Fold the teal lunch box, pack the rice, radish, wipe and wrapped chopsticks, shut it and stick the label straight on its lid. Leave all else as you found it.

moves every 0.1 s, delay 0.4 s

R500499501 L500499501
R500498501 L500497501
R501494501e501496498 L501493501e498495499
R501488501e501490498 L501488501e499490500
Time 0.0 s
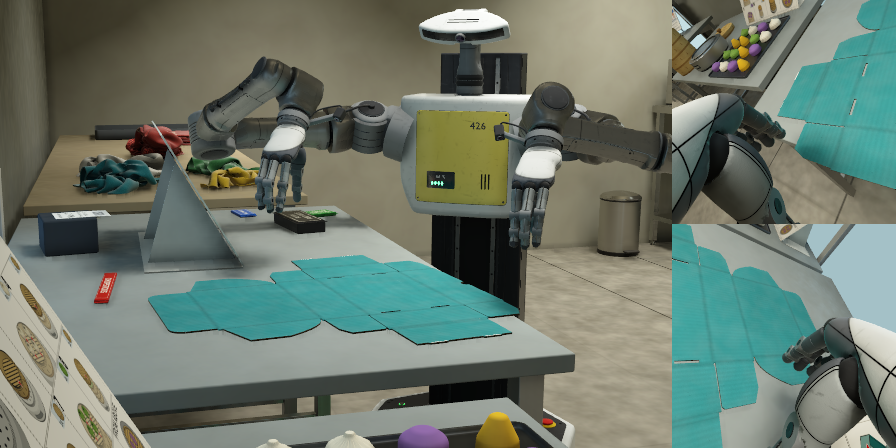C511 R473574685500600500465500406104t509490633i525612635m507613635r489613631e426548771 L577579629500600500535500594104t509510633i525388635m506387635r489387631e670553674

R501482501e500484499 L501483501e499485500
R500478501e500480499 L500479501e498479499
R500475501e501478498 L500475501e498478499
R500472501e501477497 L500471501e498477499
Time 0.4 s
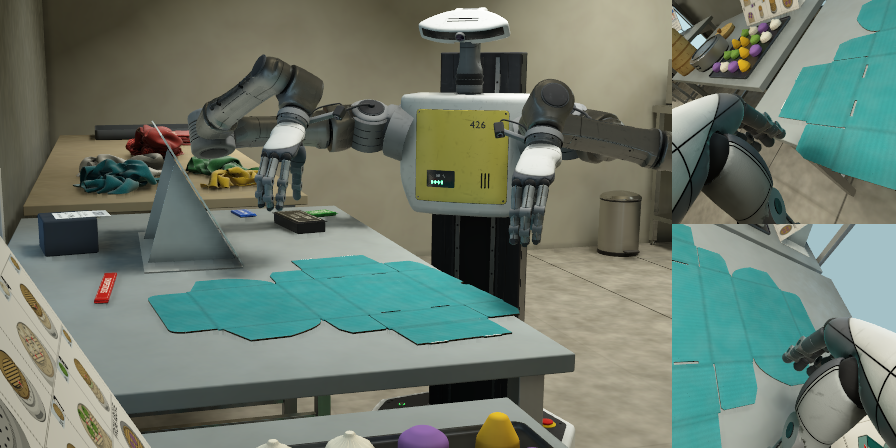C511 R473571685500600500465500406104t509490633i525612635m507613635r489613631e426546771 L577576629500600500535500594104t509510633i525388635m506387635r489387631e670551674

R501473501e501477498 L501473501e498477499
R501476501e501478498 L501477501e498478499
R501478501e500480499 L501479501e498481499
R500480501e501482499 L500480501e498482499
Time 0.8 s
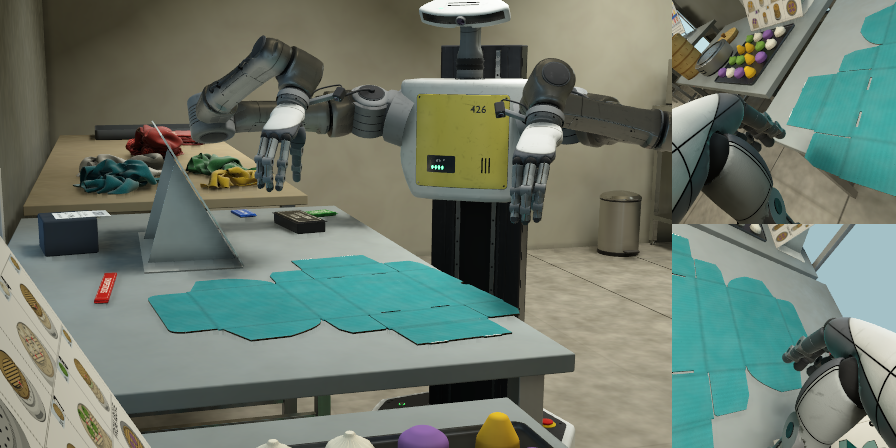C511 R473560685500600500465500406104t509490633i525612635m507613635r489613631e426536771 L577566629500600500535500593104t509510633i525388635m506387635r489387631e669541674

R500479501e501481499 L500479501e498481499
R501480501e501481499 L500480501e498482499
R501480501e501482498 L501479501e498481500
R500479501e501481498 L501478501e498479500
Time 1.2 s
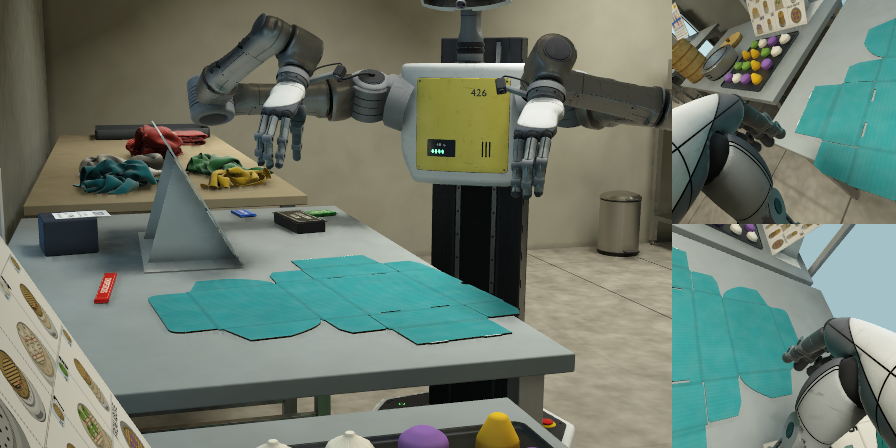C511 R473551685500600500465500406104t509490633i525612635m507613635r489613631e426526771 L577556629500600500535500594104t509510633i525388635m506387635r489387631e669531674

R500477501e500479499 L500477501e498478499
R501478501e501480498 L500478501e498480499
R501478501e501480498 L501478501e498480499
R501480501e500481499 L501480501e498481500
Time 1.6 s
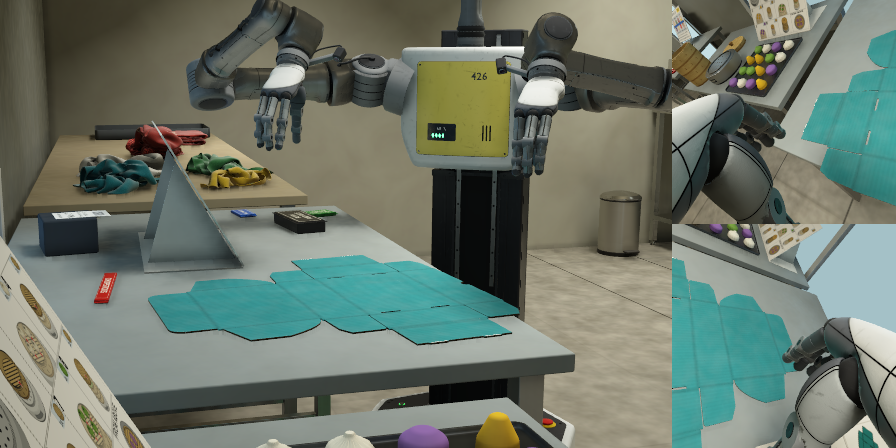C511 R473542685500600500465500406104t509490633i525612635m507613635r489613631e426517771 L577547629500600500535500594104t509510633i525388635m506387635r489387631e669522674

R500478501e500480499 L501479501e498481499
R500480501e501483498 L500481501e498483499
R500483501e501485498 L500483501e498484499
R501484501e501485498 L500483501e498485499
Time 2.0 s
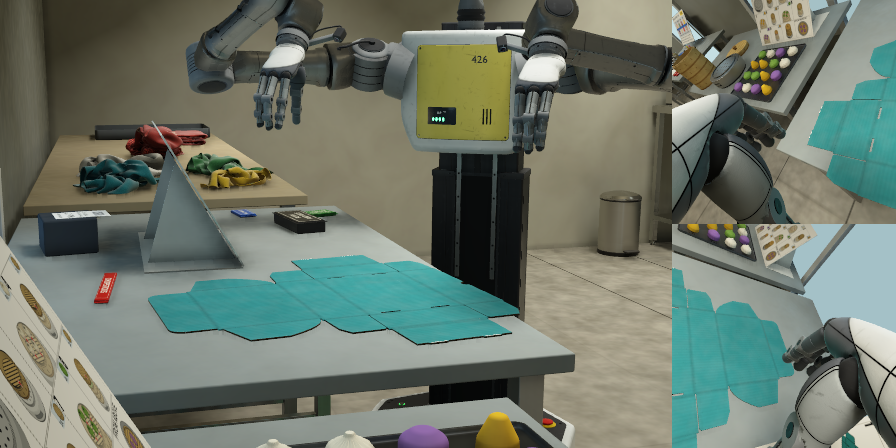C511 R473534685500600500465500406104t509490633i525612635m507613635r489613631e426510771 L577539629500600500535500594104t509510633i525388635m506387635r489387631e669515674

R501486501e500487499 L501486501e499487500
R501492501e500491500 L501491501e499491500
Re500498499
hold
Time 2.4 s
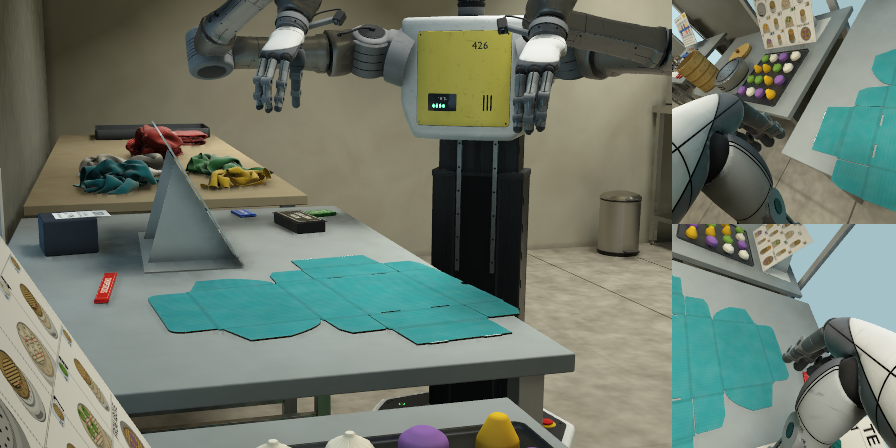C511 R473525685500600500465500406104t509490633i525612635m507613635r489613631e426500771 L577531629500600500535500594104t509510633i525388635m506387635r489387631e669505674

L500499501
R500497501
hold
B500501499
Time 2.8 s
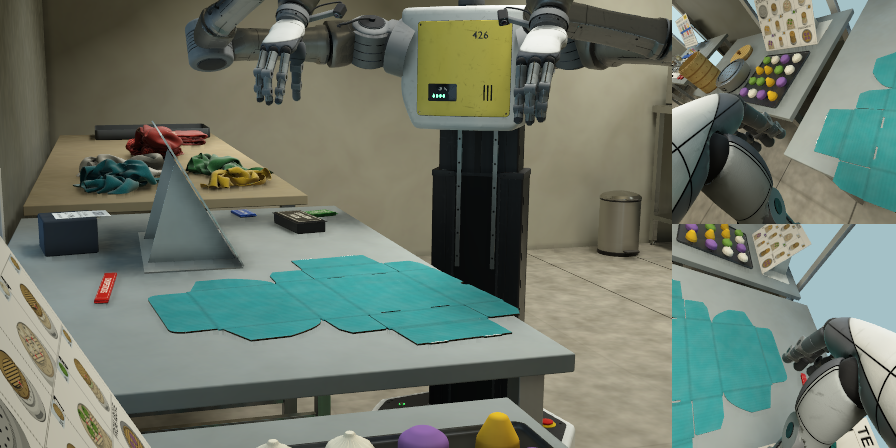C511 R473524685500600500465500406104t509490633i525612635m507613635r489613631e426498771 L577529629500600500535500593104t509510633i525388635m506387635r489387631e670503674

B500505496
B500512491
B500519485
B500526480
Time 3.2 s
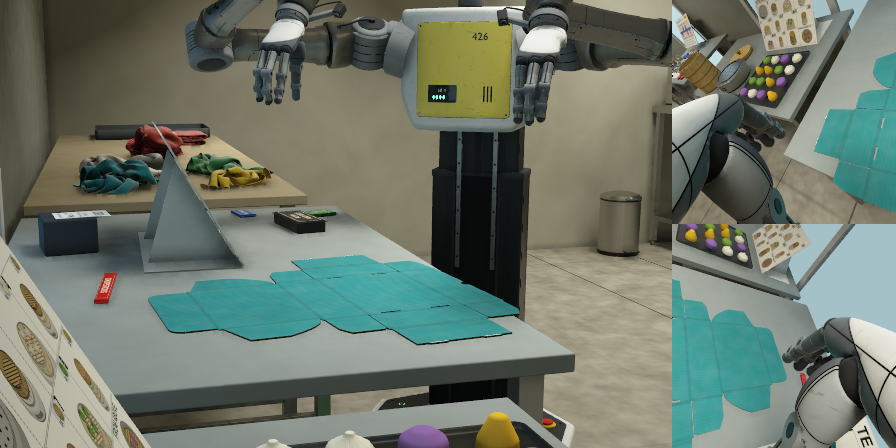C511 R473523685500600500465500406104t509490633i525612635m507613635r489613631e426498771 L576529629500600500536500593104t509510633i525388635m506387635r489387631e670503674

B500532475
B500537470
B500543466
B501548462
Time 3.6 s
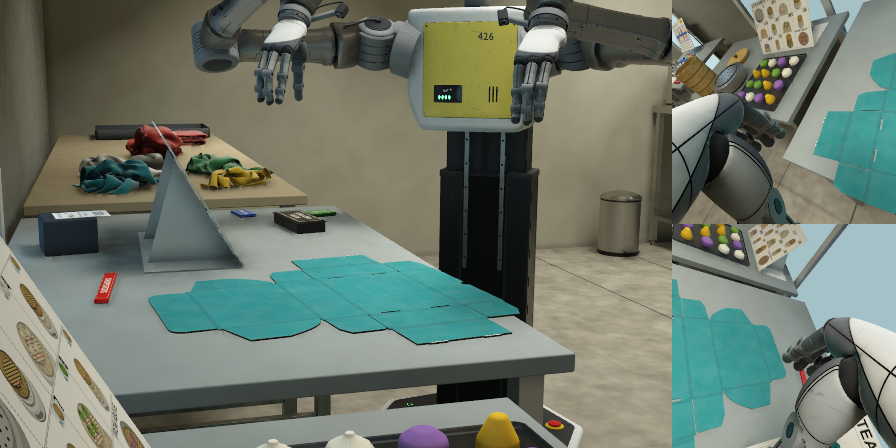C511 R475523687500600500461500408104t509490633i525612635m507613635r489613631e432498775 L576529627500600500539500592104t509510633i525388635m506387635r489387631e671503668

B501553458
B501558454
B502562451
B502565448
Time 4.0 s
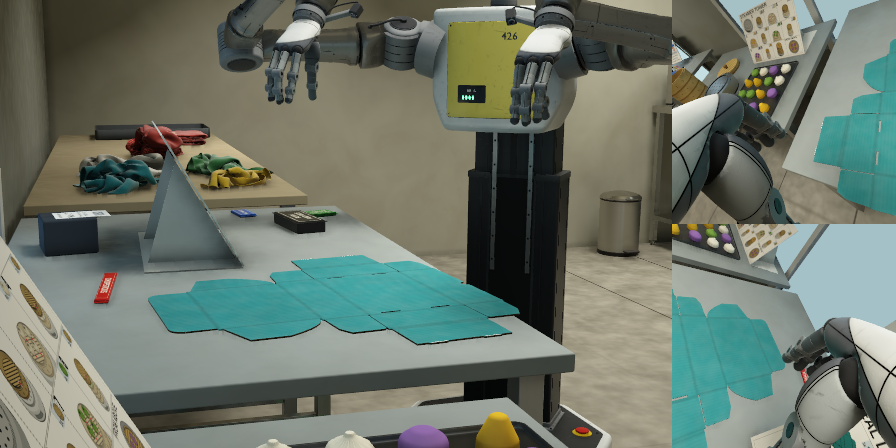C511 R481523692500600500451500413104t509490633i525612635m507613635r489613631e447498783 L575528621500600500549500587104t509510633i525388635m506387635r489387631e674503652

B502567447
B502570445
B502571443
B502571443
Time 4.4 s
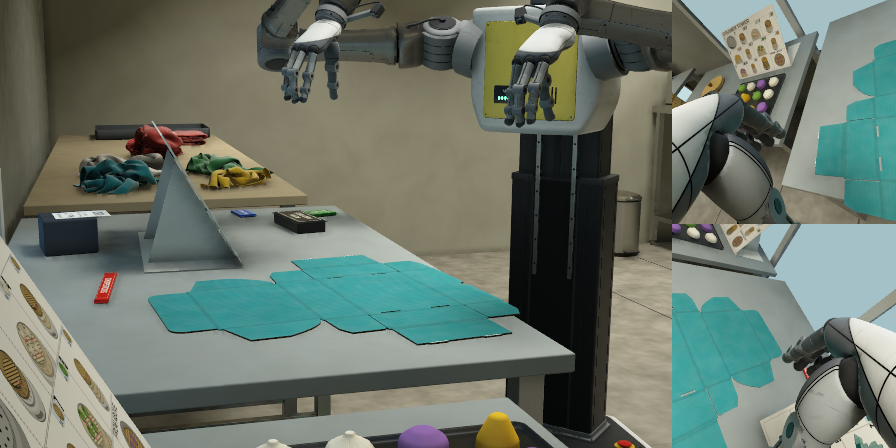C511 R491523696500600500439500421104t509490633i525612635m507613635r489613631e470498792 L573529613500600500561500579104t509510633i525388635m506387635r489387631e675503629

B503572443
B503572443
B502571444
B502568446
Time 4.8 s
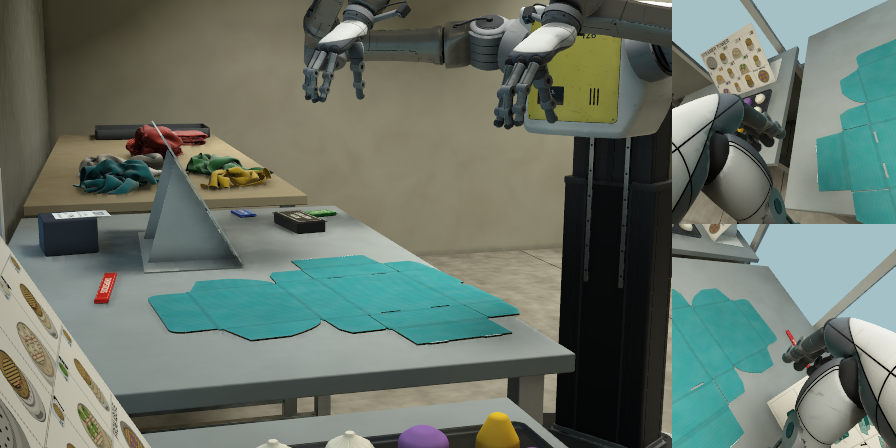C511 R502523701500600500426500432104t509490633i525612635m507613635r489613631e499498798 L569529604500600500574500567104t509510633i525388635m506387635r489387631e672503602

B502566447
B502564449
B501560452
B501556455
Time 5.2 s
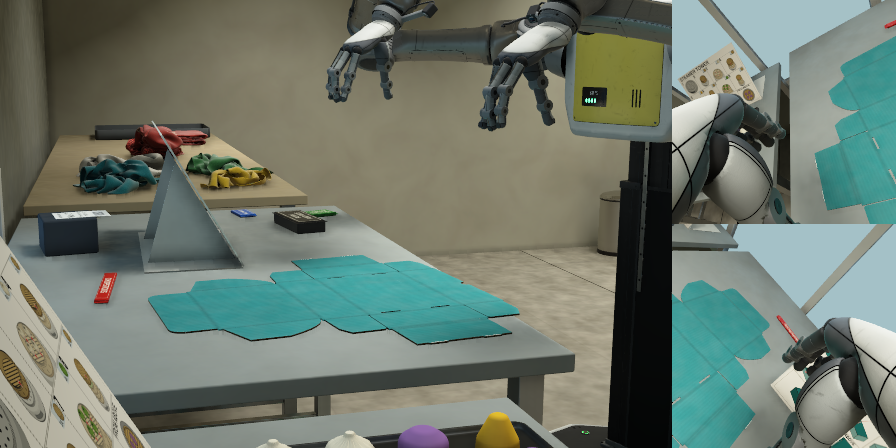C511 R514523702500600500416500446104t509490633i525612635m507613635r489613631e527498799 L564529595500600500584500554104t509510633i525388635m506387635r489387631e665503576

B501552459
B501547463
B500541468
B500535472
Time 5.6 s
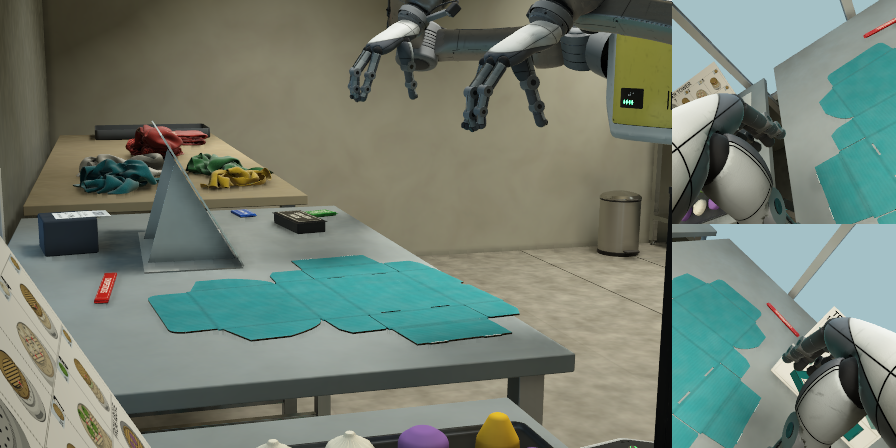C511 R525523702500600500409500459104t509490633i525612635m507613635r489613631e552498796 L558529589500600500591500541104t509510633i525388635m506387635r489387631e655503555

B500529477
B500523482
B500516487
B500509492
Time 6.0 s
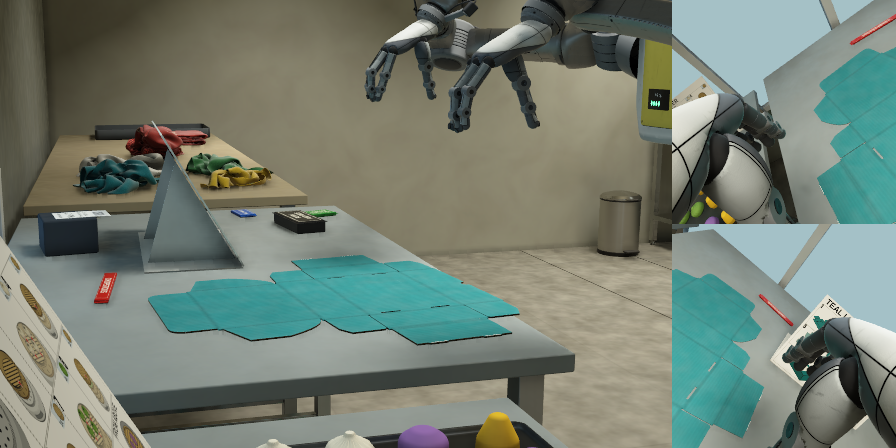C511 R532523701500600500405500469104t509490633i525612635m507613635r489613631e568498792 L554529585500600500595500531104t509510633i525388635m506387635r489387631e647503542

hold
hold
hold
hold
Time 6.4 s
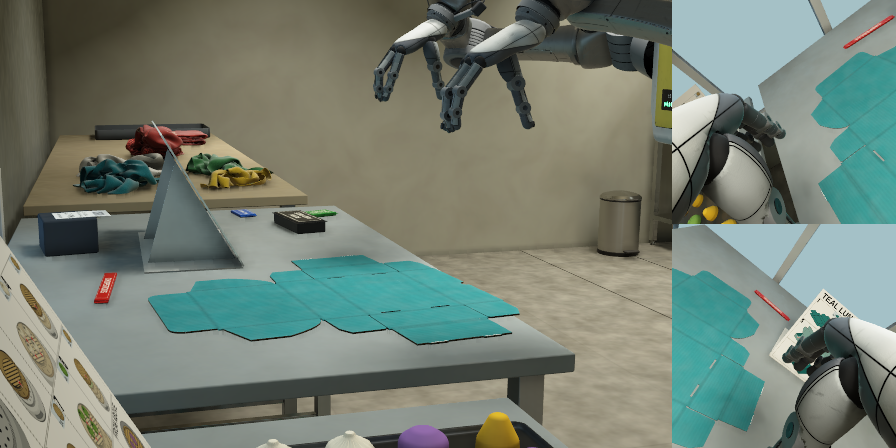C511 R535523700500600500404500472104t509490633i525612635m507613635r489613631e574498790 L552529584500600500596500527104t509510633i525388635m506387635r489387631e643503537

hold
hold
R502500500
R504502498498500498500
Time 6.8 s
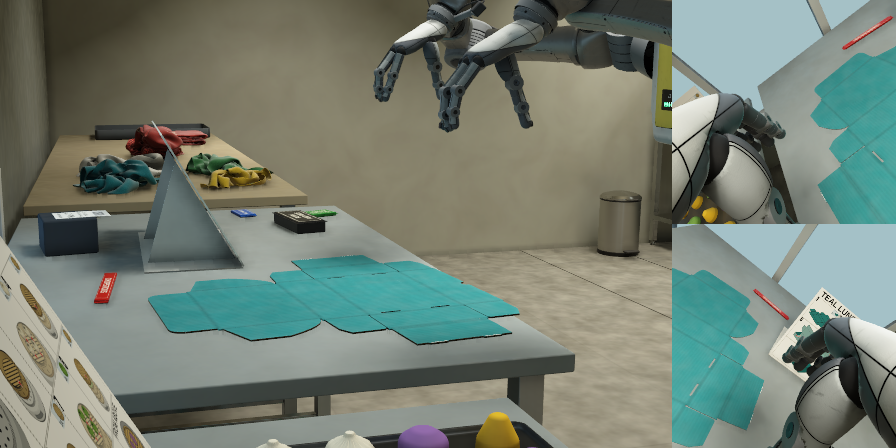C511 R535523701500600500404500473104t509490633i525612635m507613635r489613631e575498790 L551529585500600500596500527104t509510633i525388635m506387635r489387631e643503537

R507505494496500495500
R510509490495500492500e498505498
R514512486493500488500e498505498
R519513483490500485500e498510496
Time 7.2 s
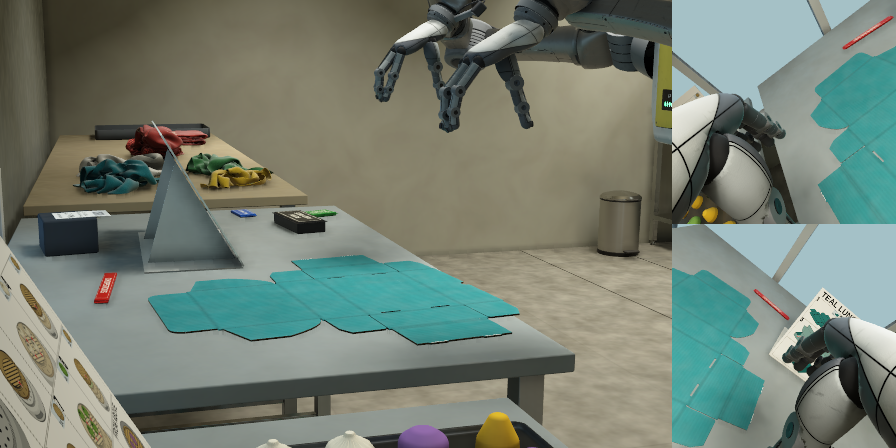C511 R535524700501600499404501473104t509490633i525612635m507613635r489613631e575498790 L551529584500600500596500527104t509510633i525388635m506387635r489387631e643503537

R522513480488501481500e498512496
R525512477486502478500e498513495
R527510474484504474500e499516497
R527508473482507470500e499518495
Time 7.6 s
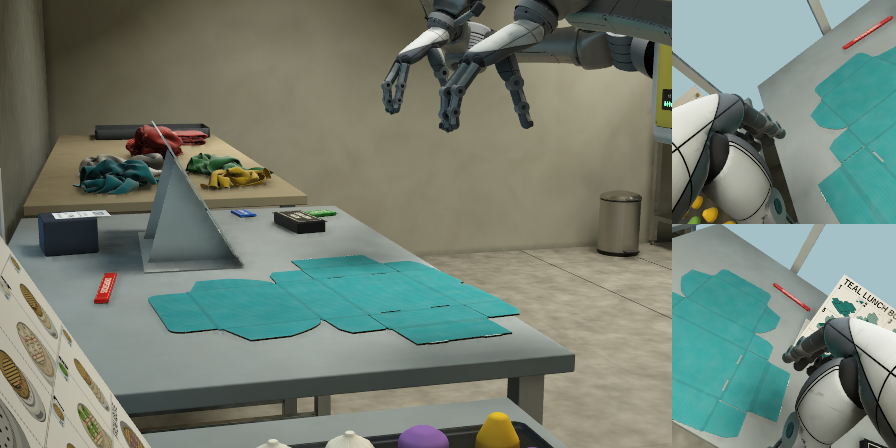C511 R542529694518598488405514472104t509490633i525612635m507613635r489613631e575501789 L551529584500600500596500527104t509510633i525388635m506387635r489387631e643504537

R526502471481509467500e499519494
R522497471481512464500e500521495
R515492471481515460500e501523495
R505488472481518456500e501524493
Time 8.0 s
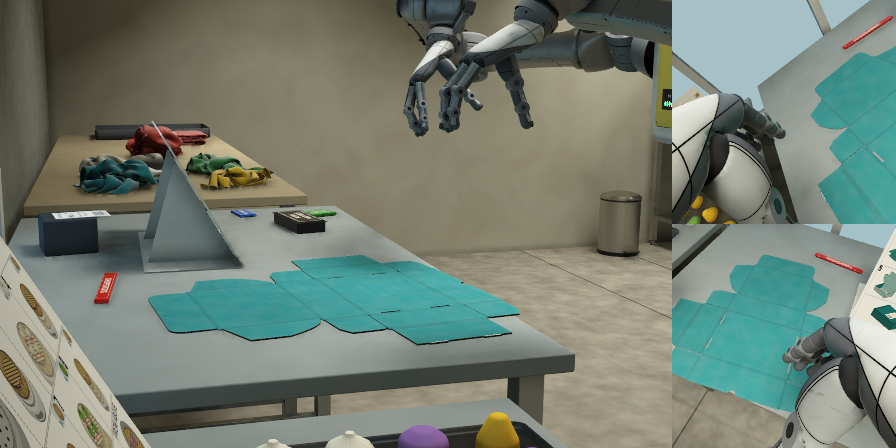C511 R554533682551578465415543471104t509490633i525612635m506613635r489613631e574507787 L551529585500600500596500527104t509510633i525388635m506387635r489387631e643503537

R493487474482521453500e502526493
R479480473481522452500e502528491
R466468471477522454500e500530484
R452463473475523455500e499530480
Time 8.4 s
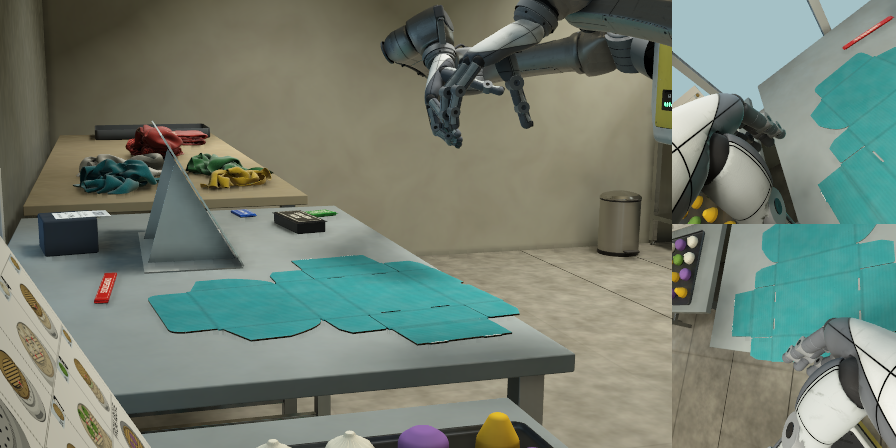C511 R561528668572526436445578469104t509490633i525612635m506613635r489613631e574515785 L551529584500600500596500527104t509510633i525388635m506387635r489387631e643503537

R439472479477524453500e500531478
R428488487479525449500e502533477
R421507494481525447500e504533477
R419530500484525445500e505533476
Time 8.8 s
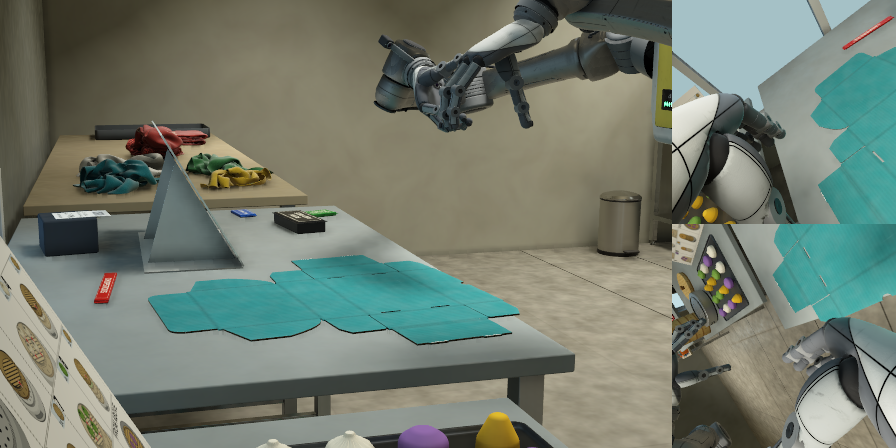C511 R546513655543459420493587452104t509490633i525612635m506613635r489613631e574527780 L551529584500600500596500527104t509510633i525388635m506387635r489387631e643503537

R424554503488524443500e507532476
R434575504490521441500e508531475
R450593502492519440500e509530474
R467597492494517444500e508529468
